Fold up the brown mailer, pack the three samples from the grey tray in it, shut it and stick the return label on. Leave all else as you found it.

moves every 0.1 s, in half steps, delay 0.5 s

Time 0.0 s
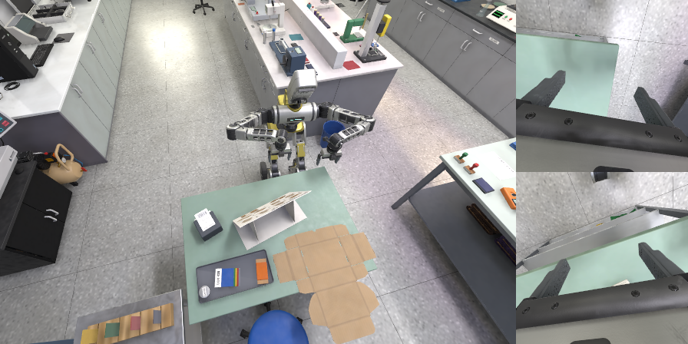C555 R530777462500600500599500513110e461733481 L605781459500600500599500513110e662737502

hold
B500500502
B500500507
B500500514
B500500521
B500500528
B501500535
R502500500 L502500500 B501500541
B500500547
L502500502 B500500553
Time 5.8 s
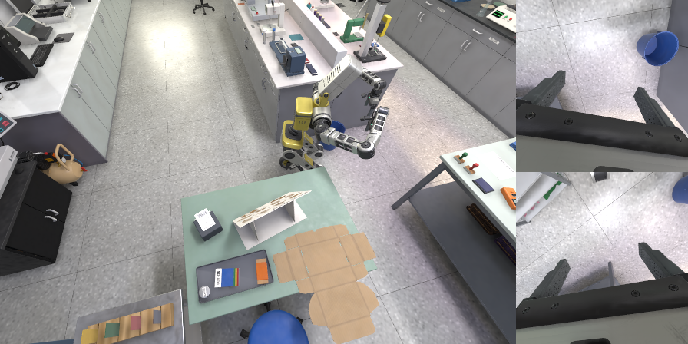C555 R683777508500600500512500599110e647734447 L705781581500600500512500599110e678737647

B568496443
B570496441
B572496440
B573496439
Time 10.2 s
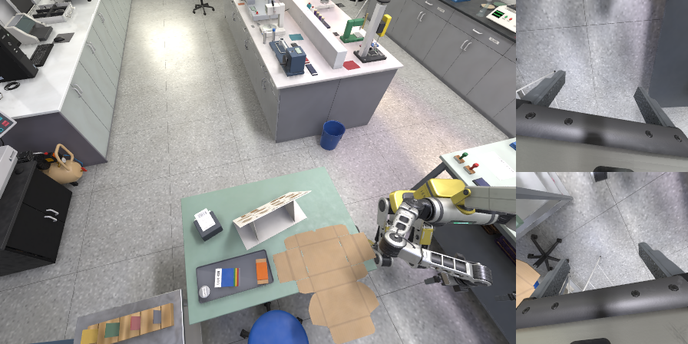C555 R704777289500600500600500496110e640734320 L778781273500600500600500496110e841737306

B502500477
B503500469
R498500500 L498500500 B503500461
B503500453
L498500500 B504500446
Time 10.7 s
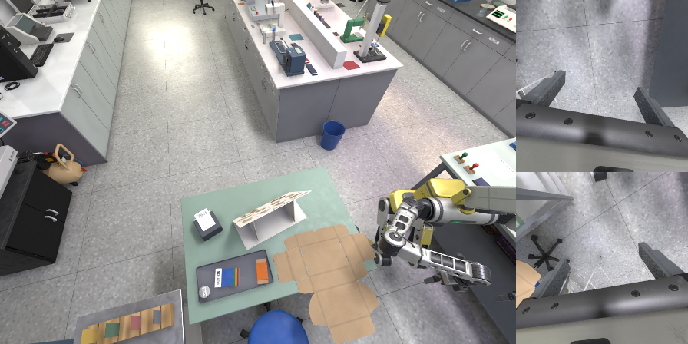C555 R703777290500600500600500495110e640734321 L777781273500600500600500495110e841737305

B505500440
B505499434
B505499429
R498500502 L498500500 B506500425
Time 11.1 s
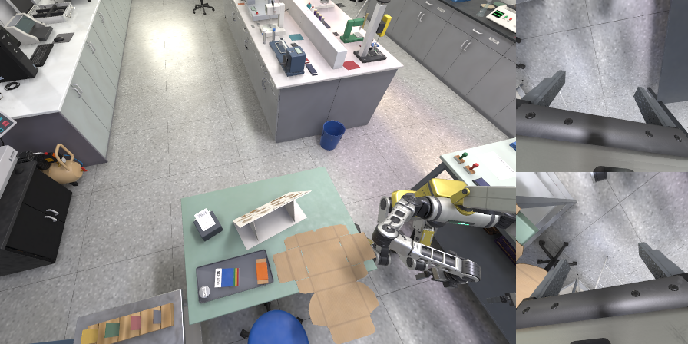C555 R694777293500600500599500485110e635734329 L766781270500600500599500485110e834737296

B506500421
B506500419
B506499417
B506499416
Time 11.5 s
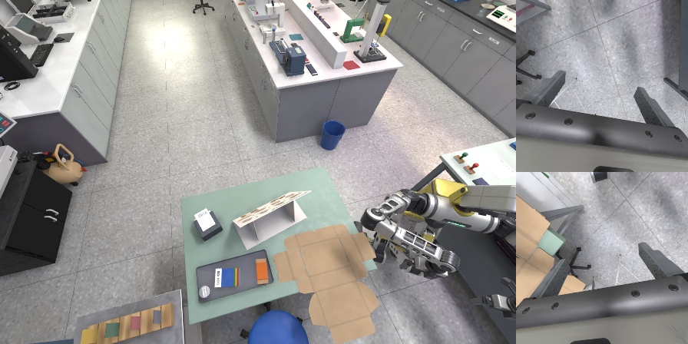C555 R678777302500600500594500467110e627734348 L744781266500600500594500467110e817737280

B506499416
B506500418
B506500420
B506500422
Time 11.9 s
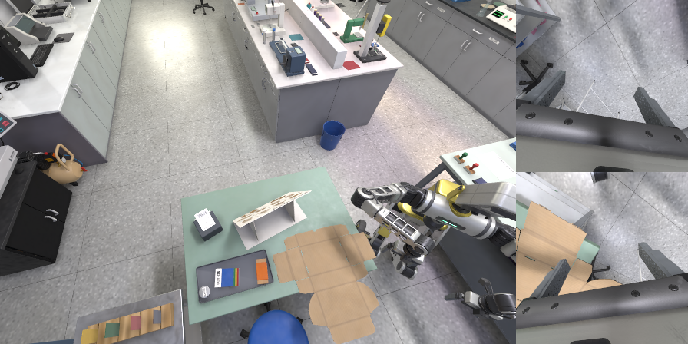C555 R661777318500600500584500446110e622734374 L717782267500600500584500446110e792737264

B506500426
B505500431
B505499436
B504499442
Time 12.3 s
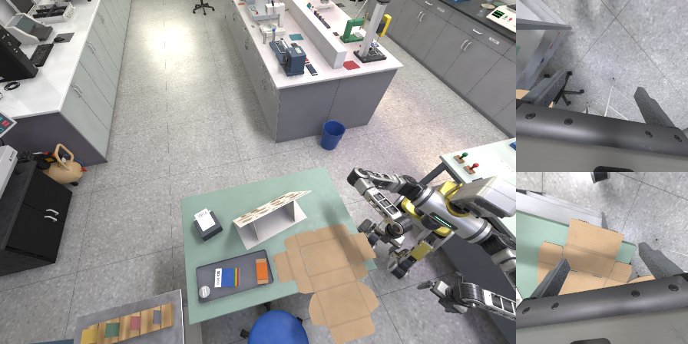C555 R647777341500600500566500425110e626734409 L686782277500600500566500425110e753737252

B504500449
R502500498 B503500456
L502500498 B503500464
B502500472
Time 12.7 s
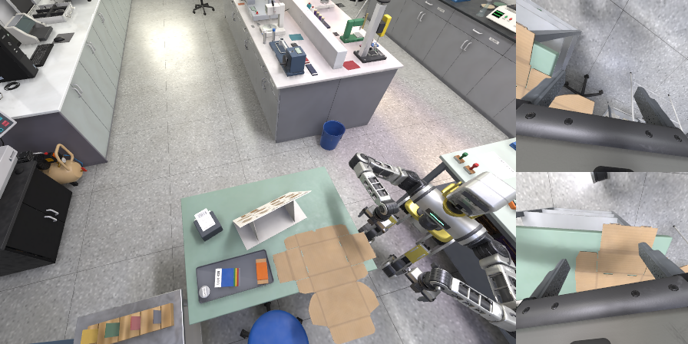C555 R641777358500600500551500414110e632734426 L668782287500600500551500414110e732737251

B502500481
B501500489
R500500498
L502500498
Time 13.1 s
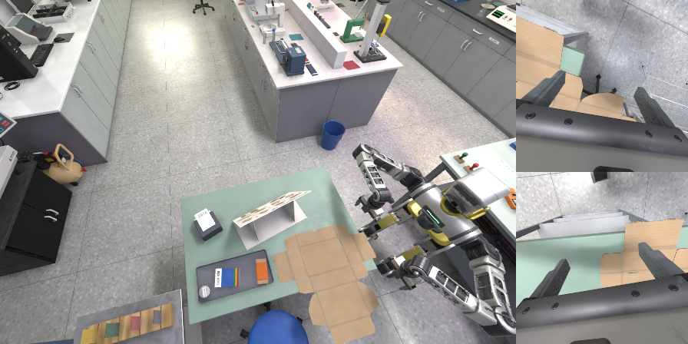C555 R639777373500600500536500407110e641734445 L654782300500600500536500407110e709737254

hold
L500500500
hold
hold
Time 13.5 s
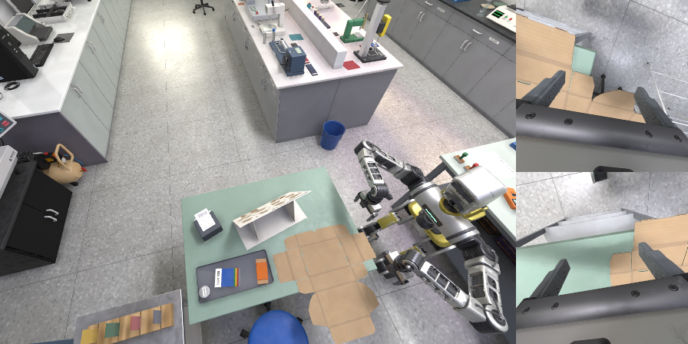C555 R638777377500600500533500405110e644734448 L651782303500600500533500405110e704737255

hold
hold
L496500500500500502500
L488500503501502506500
L478500506501504508500
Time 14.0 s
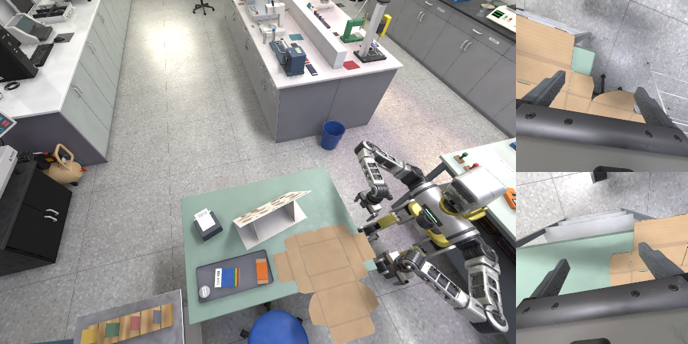C555 R639777377500600500533500405110e644734448 L651781302500600500533500406110e704737255

L468500507503504512500e496494504
L460500507503506518500e498492504
L451498510502508522500e495492506
L443494513502508526500e493492509
L433490512503510530500e493490509
L425486512501514534500e493490509
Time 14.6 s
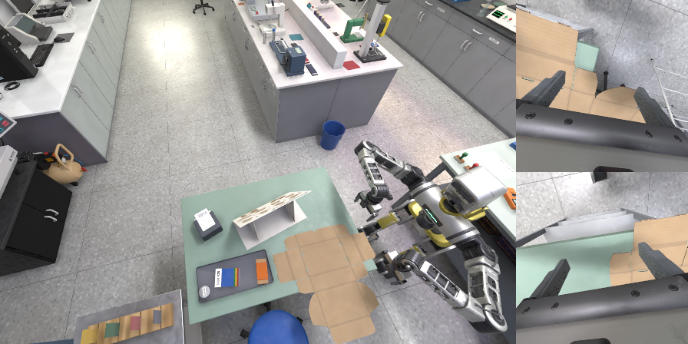C555 R639777377500600500533500405110e644734448 L648781303496600501531502405110e704737255

L419480515499516538500e491488511
L413474515495520541500e491488513
L409466516494522545500e489488515
L405456518492524549500e489488515
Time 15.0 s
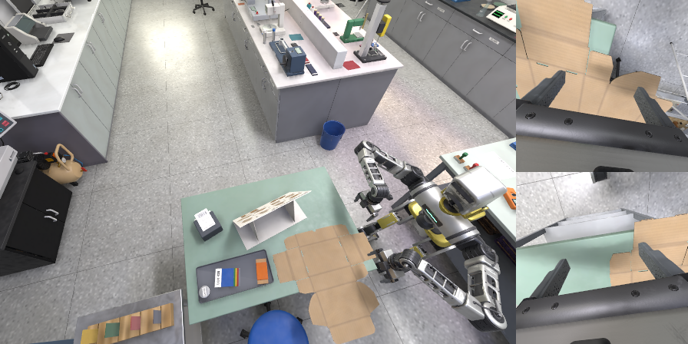C555 R638777377500600500533500405110e644734448 L636781305479598503525509404110e702736257

L405446518488528553500e489486515
L406436522485532555500e489488515
L410428526481534558500e491488515
L418422531477536560500e489488517
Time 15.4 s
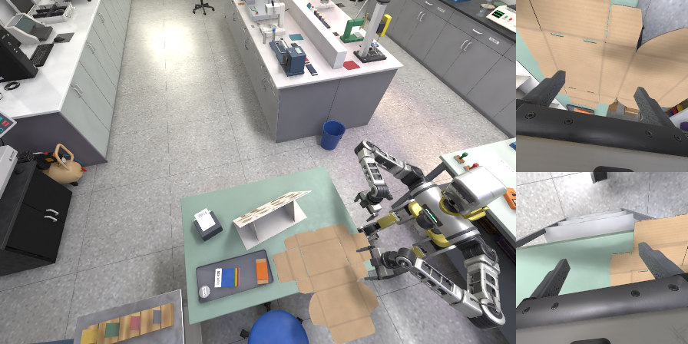C555 R639777377500600500533500405110e644734448 L619776308454588506509511401110e700733259

L427416536473538562500e487492517
L439414541471540563500e489494515
L454416550467544563500e487496515
L469422559461548563500e485502515
